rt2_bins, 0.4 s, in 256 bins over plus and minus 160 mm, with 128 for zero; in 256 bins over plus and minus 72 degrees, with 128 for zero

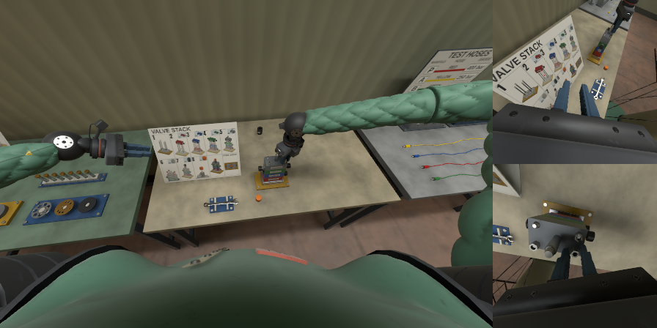R 573 -166 205, 0 0 -100, 54 -84 0, 20. L 519 387 322, 38 -73 -57, -89 -46 0, 20. Base. Head 1 55. Camera 132 5 809, 57 1 -82, 2 -100 0

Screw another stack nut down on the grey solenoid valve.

0 128 128 128 128 128 128 254 128 128 128 128 128 128 208 128 128 128 128 128
